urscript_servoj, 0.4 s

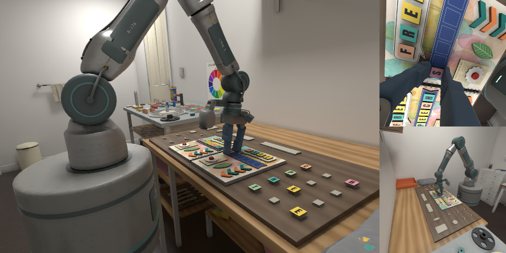R joints -14 33 119 -1 37 -93, 448 105 41, -15 -5 -99, -94 -30 16, 28. Torso joints 136. Camera 186 -606 319, 17 96 -23, 98 -19 -7
servoj([-0.2511, 0.5800, 2.0692, -0.0100, 0.6492, -1.6183])
rq_move(176)
set_torso([0.136])

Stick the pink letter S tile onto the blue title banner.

servoj([-0.2547, 0.5723, 2.0432, -0.0085, 0.6845, -1.6162])
rq_move(175)
